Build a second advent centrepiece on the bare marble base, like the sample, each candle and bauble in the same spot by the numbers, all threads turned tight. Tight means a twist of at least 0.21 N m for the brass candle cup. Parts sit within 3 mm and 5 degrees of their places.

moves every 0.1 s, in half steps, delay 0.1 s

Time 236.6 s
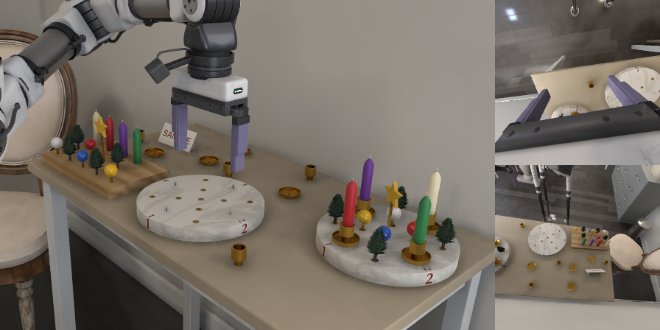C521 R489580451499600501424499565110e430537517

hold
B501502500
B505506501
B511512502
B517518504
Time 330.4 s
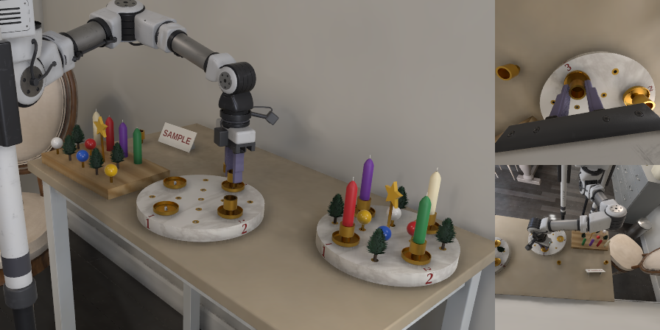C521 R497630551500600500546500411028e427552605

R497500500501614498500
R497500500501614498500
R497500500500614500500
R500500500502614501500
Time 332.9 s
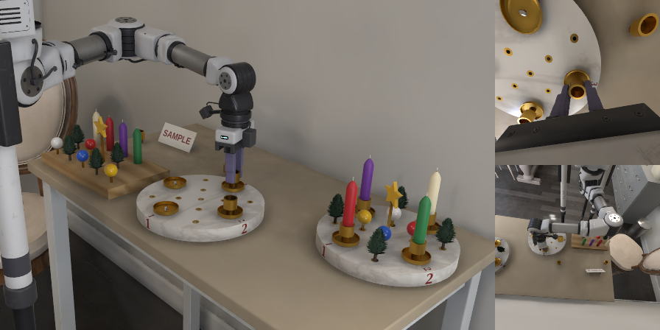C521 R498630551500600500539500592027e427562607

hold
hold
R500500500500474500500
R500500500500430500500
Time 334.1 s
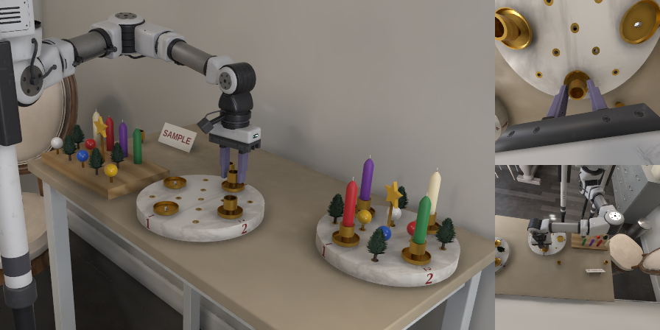C521 R497630551500600500412500548035e427559606

R500500500497382500500
R500500500499382502500
R500500500499382502500e501494498
R500500500500384500500
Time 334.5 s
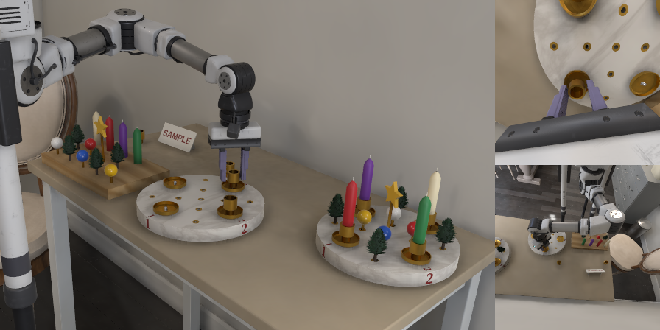C521 R497631551500600500403500478035e427557606

R500500500500384500500
R500498500499382502500
R500500500497382500500
R500500500498382499500
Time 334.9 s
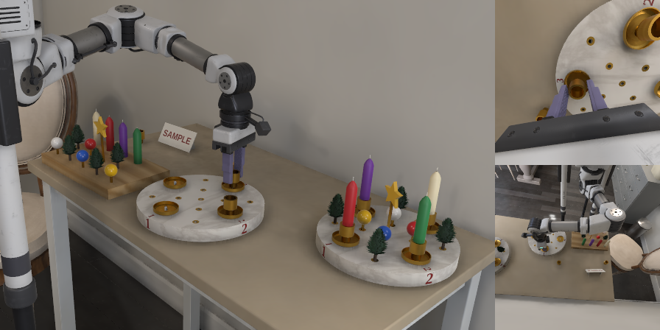C521 R497630551500600500460500408035e427555606

R500500500500382500500
R500498500499382502500
R501500498499382502500
R500500500499382502500
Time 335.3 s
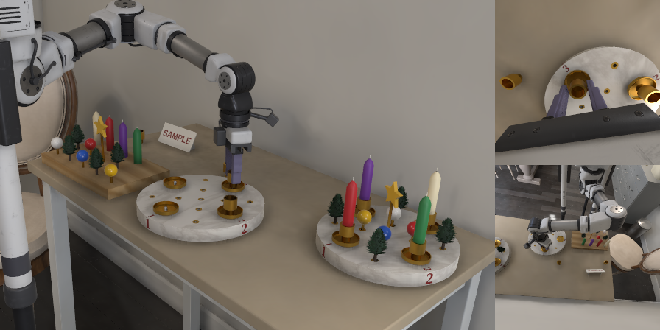C521 R497630551500600500541500409035e427551605

R500500500500382500500e501488496
R500500500500382500500
R500500500499382502500
R500500500499384502500
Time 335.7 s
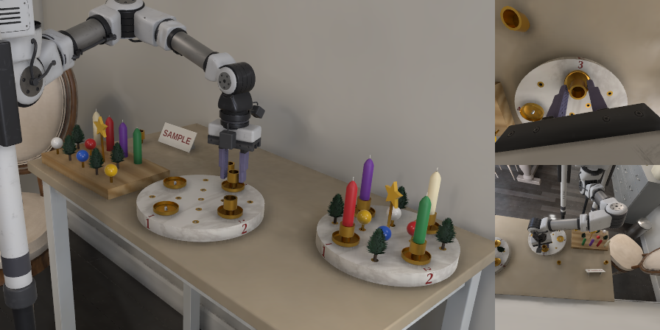C521 R497630551500600500595500469035e427549604

R500500500500408500500
R503500500500452500500
R504500498
hold
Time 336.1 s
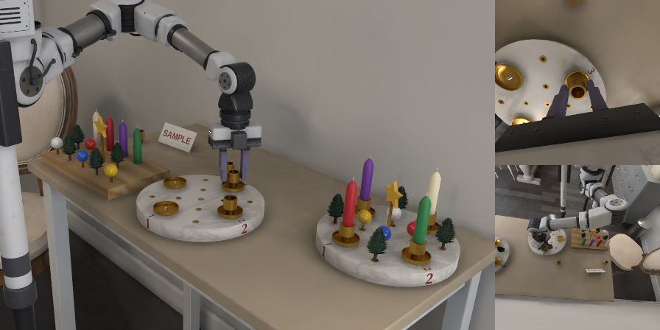C521 R497630551500600500595500531035e428545602

R500500500500500500500
R500500500500500500464
R500500500
hold
hold
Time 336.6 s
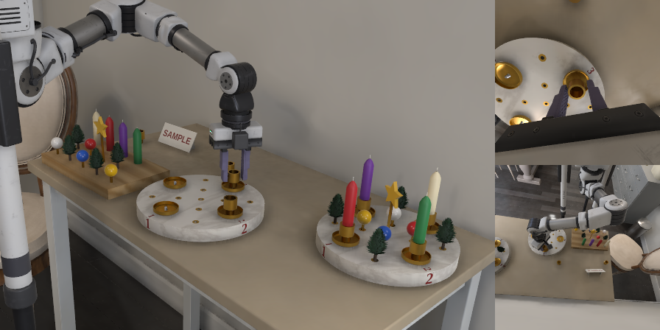C521 R498630551500600500595500531032e428545602

hold
hold
R502500501500508500500
R502500501501546498500
R502500501501588498500
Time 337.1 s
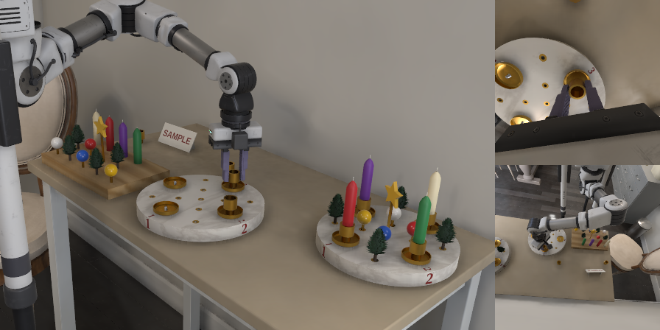C521 R497630551499600500596501530028e428545602

R502500501501614498500
R503500503500618497500
R503500503500620497500
R504500501500620497500
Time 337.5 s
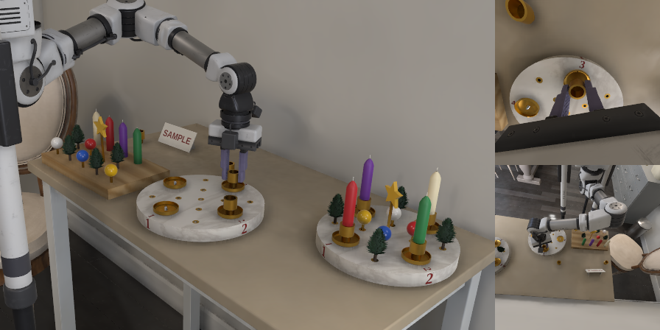C521 R497630551499600500592501461028e428549604

R504500501501618496500
R504500501501618496500
R504500501500620497500
R504500501500620497500
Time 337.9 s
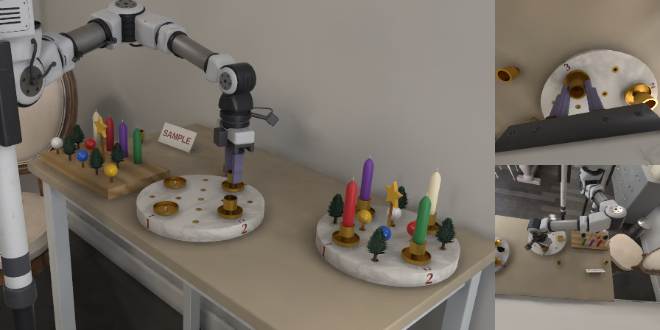C521 R497631551499600500533500405028e427552605

R506500499500620497500
R506498499500618497500
R504498498500618497500
R504498498500620497500
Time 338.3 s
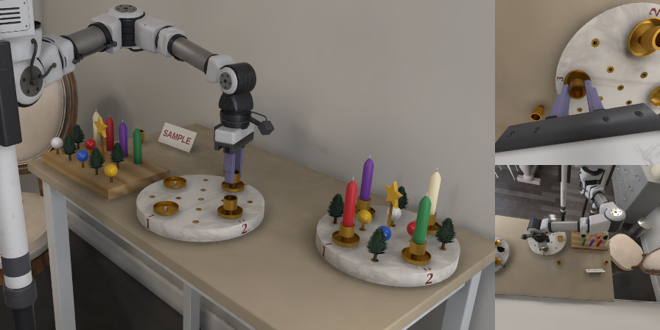C521 R497631551499600500460500408028e427555605

R504498498500620497500
R504498498501620498500
R504498498501620498500
R503498497500620497500
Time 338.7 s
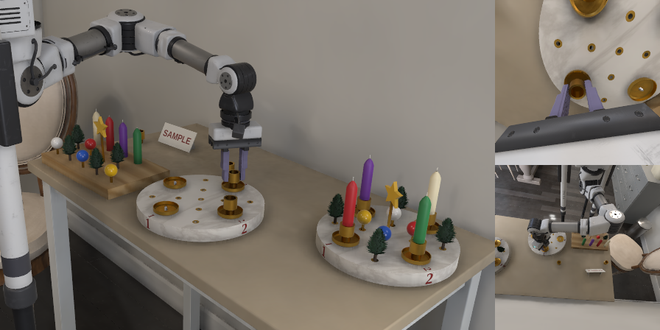C521 R497631551499600500402499478028e427558606

R503498497500618497500
R503498497500618497500
R503498497500620497500
R503498497500620497500
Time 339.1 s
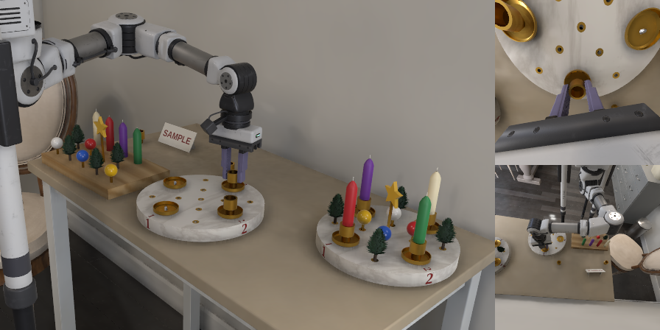C521 R498631551499600500418499557028e427560606

R501498498500620497500
R501498498500620497500
R501498498501618498500
R501498498501610498500
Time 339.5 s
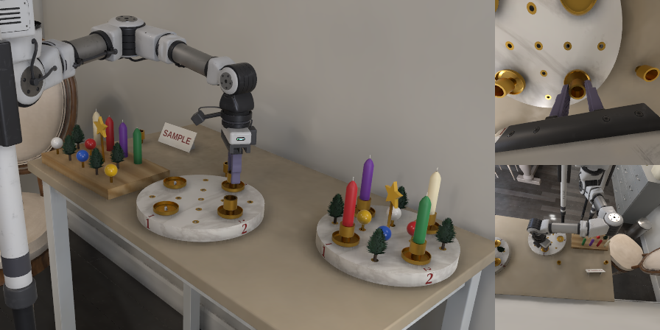C521 R498631551499600500489500599028e427562607

R501498498500572497500
R501498498500530497500
hold
R500498500500500500500
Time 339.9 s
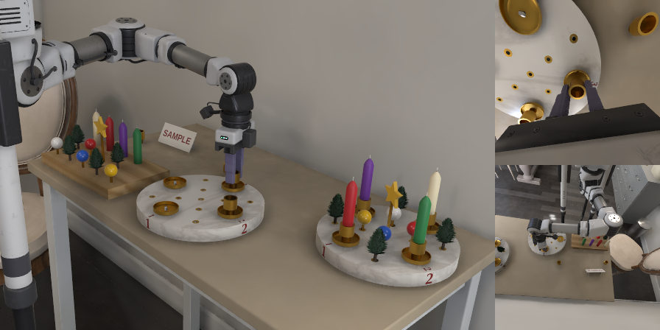C521 R498631551500600500540500592028e427563607

R500498500500500500510
R500498500500500500508
hold
hold
hold
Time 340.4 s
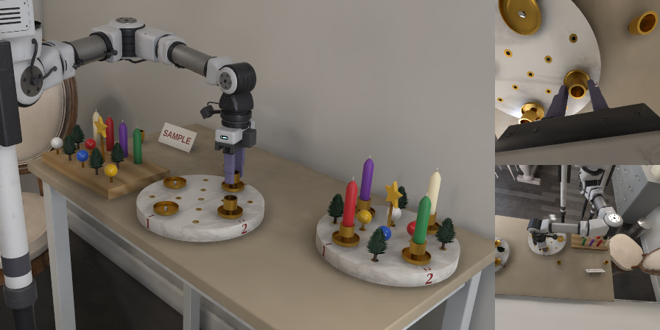C521 R498630551500600500540500591038e427562607

hold
R500500500500492500500
R500500500500454500500
R500500500499410502500
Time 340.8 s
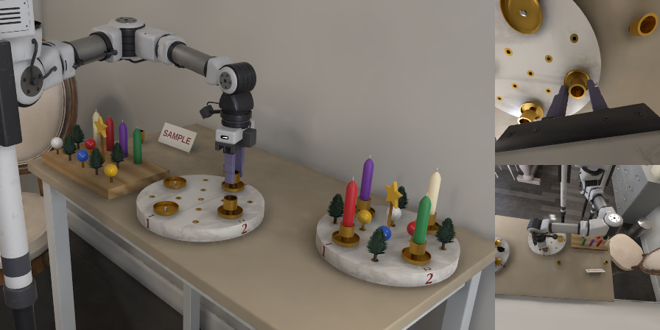C521 R498630551500600500536500593036e427562607

R500500500499386502500
R500500500499382502500e500498500
R500500500500382500500
R500500500500382500500
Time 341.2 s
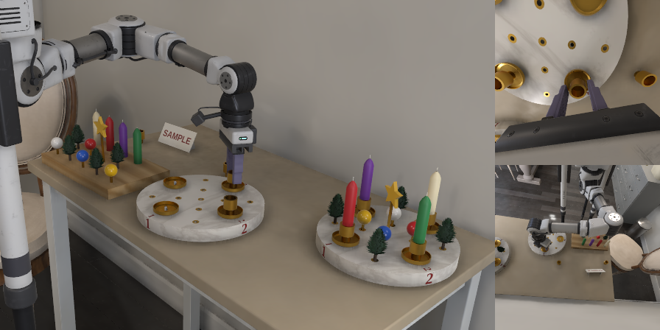C521 R498630551500600500459500591036e427561606

R500500500499382502500
R500500500497382500500
R500500500497382500500
R500500500500382500500
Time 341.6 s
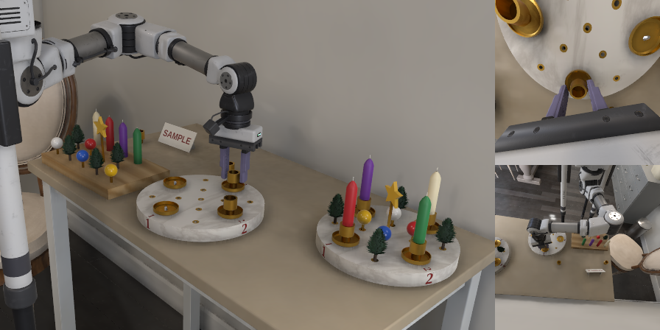C521 R498630551500600500405500531036e427560606

R500500500500382500500
R500500500499382502500
R500500500497382500500e501498498
R500500500499382502500
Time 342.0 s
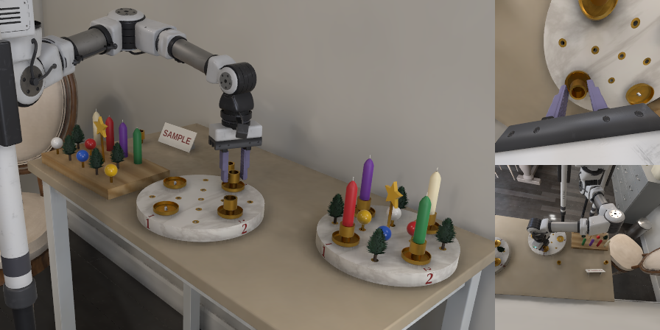C521 R498630551500600500413500450036e427557606

R500500500500382500500
R500500500500382500500
R500500500500382500500
R500500500497382500500
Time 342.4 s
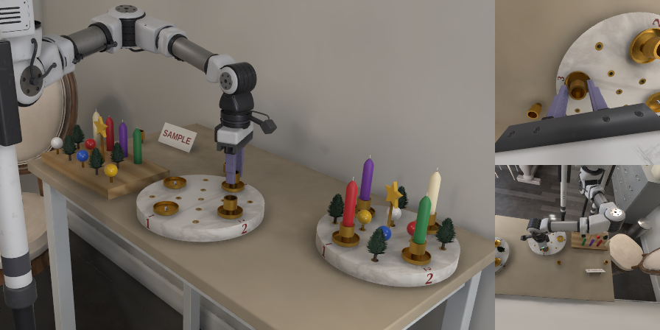C521 R498630551500600500479500402036e427555605

R500500500497382500500
R500500500499382502500
R500500500500382500500
R500500500500382500500
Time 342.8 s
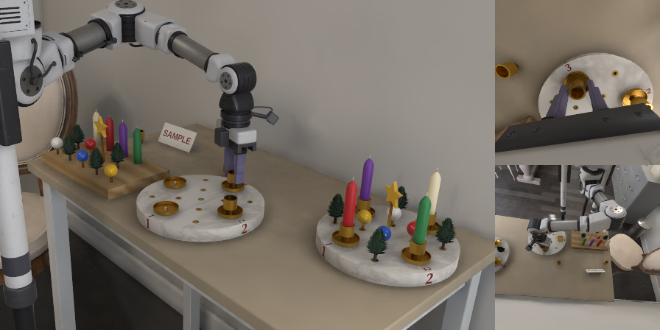C521 R498630551500600500558500419036e427552605

R500500500499382502500
R501500498499380502500
R500500500499380502500
R499500502500390500500e497484497
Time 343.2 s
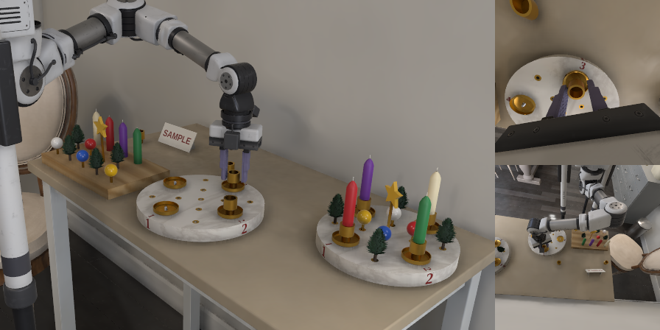C521 R498631551500600500599500489036e428548603

R500500500500428500500
hold
hold
R500498500500500500464
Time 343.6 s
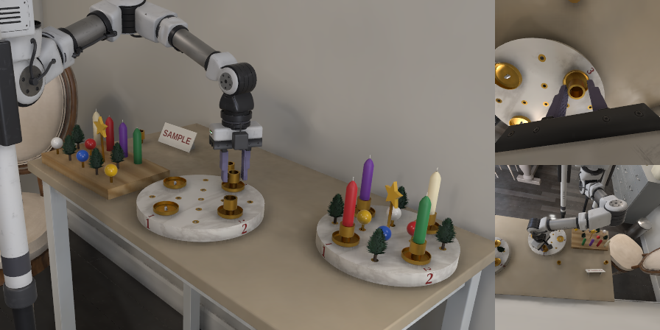C521 R498631551500600500595500531036e428546602

hold
hold
hold
hold
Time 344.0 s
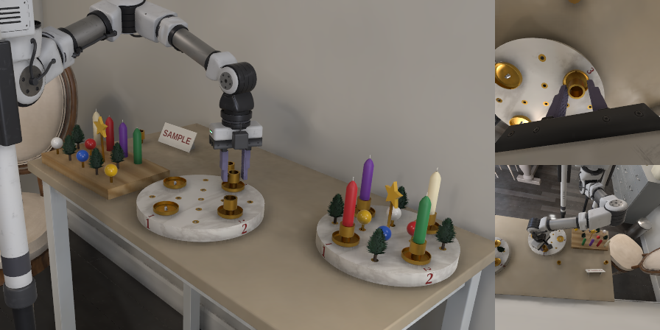C521 R498630551500600500595500531030e428546602

hold
R502500501500508500500
R502500501500546500500
R502500501501590498500
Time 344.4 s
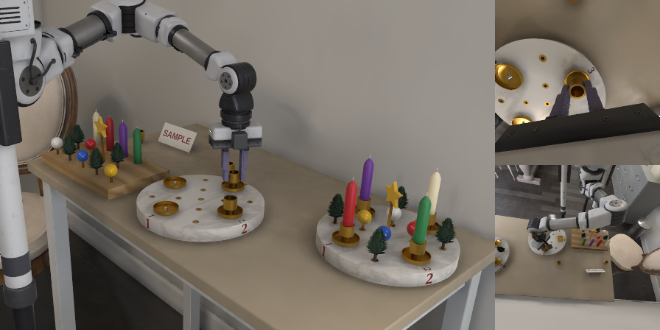C521 R497630551500600500596500529028e428546603

R502500501501614498500
R502500501501620498500
R504500501500620497500
R504500501500620497500
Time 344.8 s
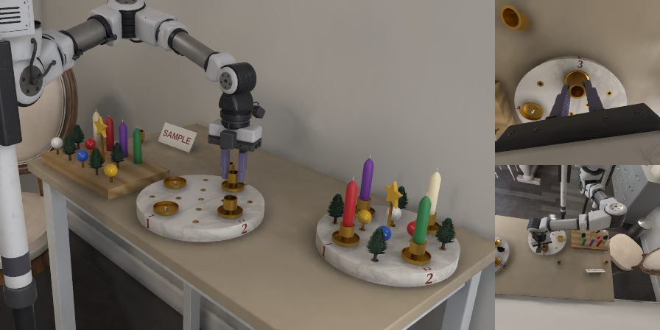C521 R497630551499600500592501460028e428549604

R504500501500618497500
R504500501500618497500
R504500501500620497500
R506500499500620497500
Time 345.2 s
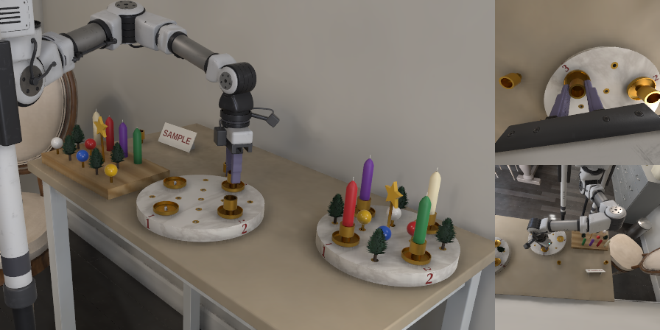C521 R497630551499600500522500402028e428553605

R506500499500620497500
R506500499500620497500
R504500498500620497500
R504500498500620497500
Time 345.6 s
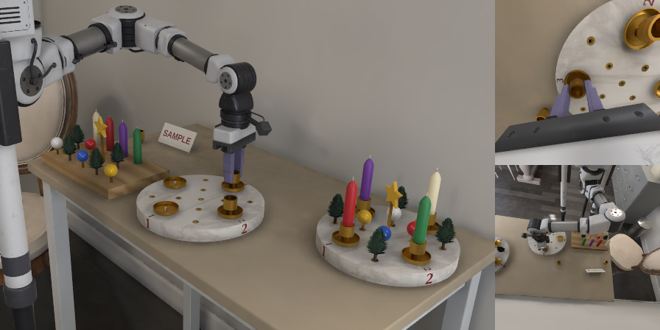C521 R497630551499600500442500418028e427555606

R504500498500620497500
R504500498500620497500
R504500498500620497500
R503500497500620497500
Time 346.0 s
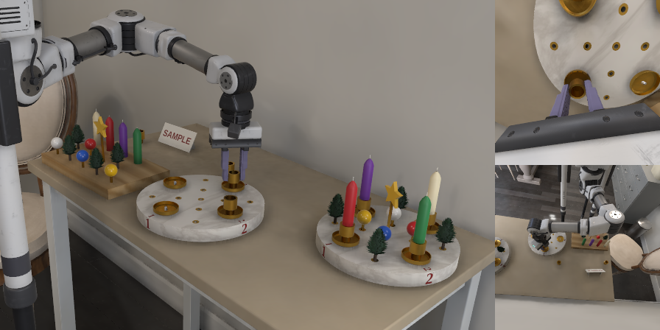C521 R497630551499600500401499489028e427558606

R503500497500618497500
R503500497500620497500
R503500497500620497500
R503500497500620497500
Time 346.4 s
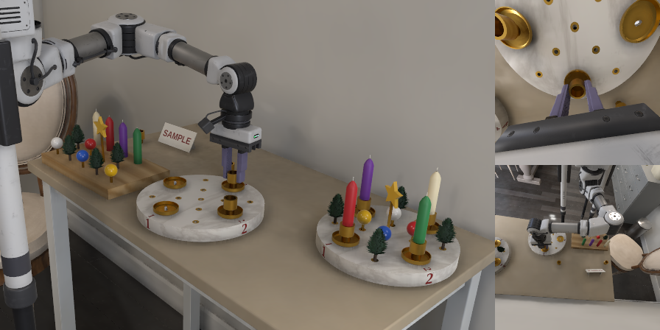C521 R498630551499600500425499566028e427560606

R501500498500620497500
R501500498501620498500
R501500498501618498500
R501500498501610498500
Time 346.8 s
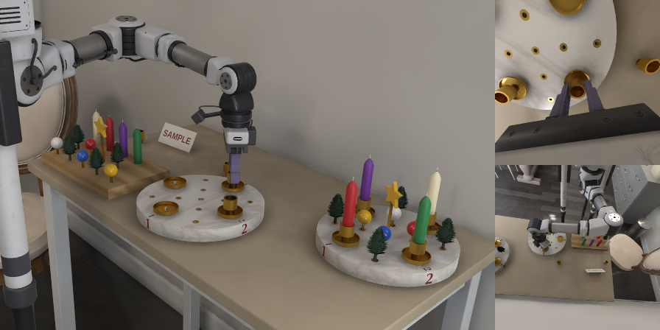C521 R498631551500600500499500600028e427561607

R501500498500572500500
R500500500500530500500
hold
hold
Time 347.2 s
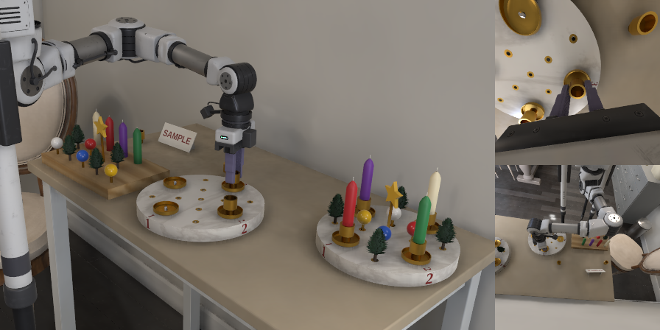C521 R498631551500600500541500591028e427562607

R500500500500500500510
R500500500500500500508
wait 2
R500500500500492500500
R500500500500456500500
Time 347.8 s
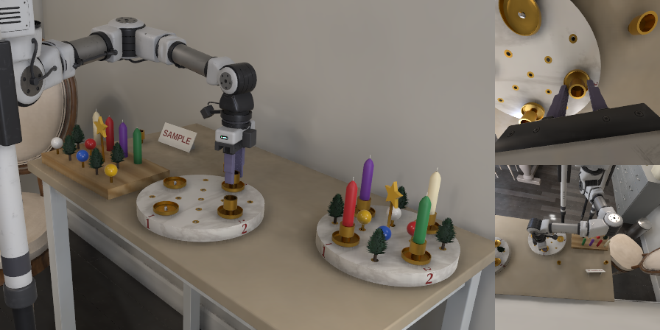C521 R498631551500600500541500591036e427562607

R500500500500418500500e500502500
R500500500500396500500
R500500500497390500500
R500498500497390500500
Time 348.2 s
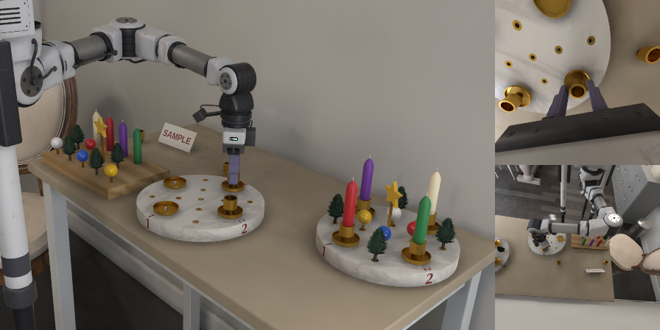C521 R498631551500600500494500600036e427562607

R500500500499390502500
R500500500499390502500
R500500500500390500500
R500500500500390500500
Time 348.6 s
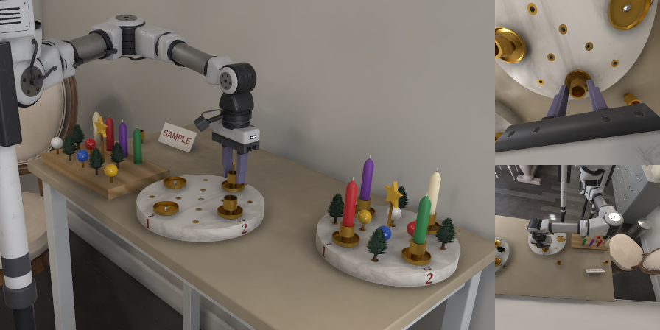C521 R498630551500600500426500567036e427561606

R500500500499390502500
R500500500499390502500
R500500500499390502500
R500500500500390500500e500496500
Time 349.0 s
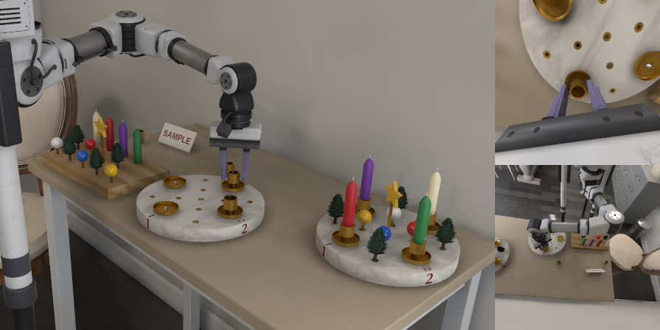C521 R498630551500600500400500505036e427558606

R500500500498390499500
R501500498498390499500
R500500500499390502500
R500500500499390502500
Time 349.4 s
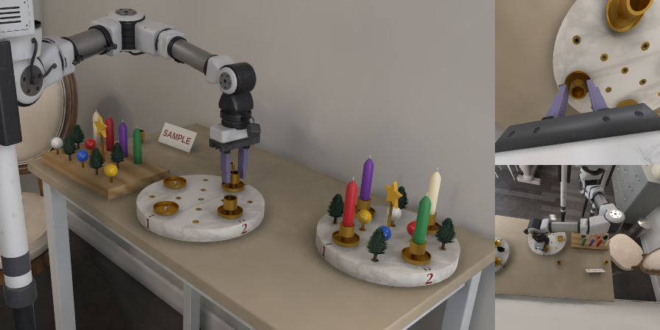C521 R498631551500600500432500426036e427557606

R500500500499390502500
R500500500500390500500
R500500500500390500500
R500500500500390500500
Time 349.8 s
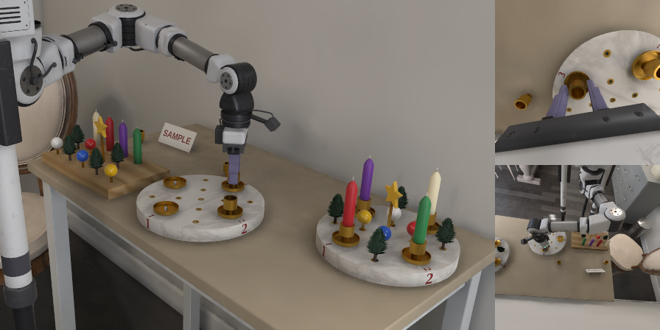C521 R498630551500600500504500400036e427554605

R500498500499390502500
R500500500497390500500
R500500500498390499500
R500500500500390500500
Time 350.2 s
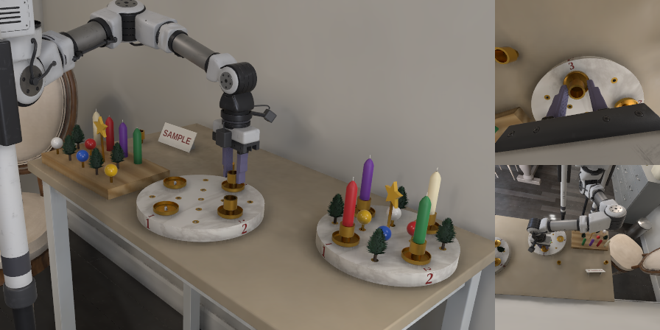C521 R498630551500600500573500432036e428551604

R500500500499390502500
R500500500499390502500e501488496
R500500500499398502500
R500500500500434500500
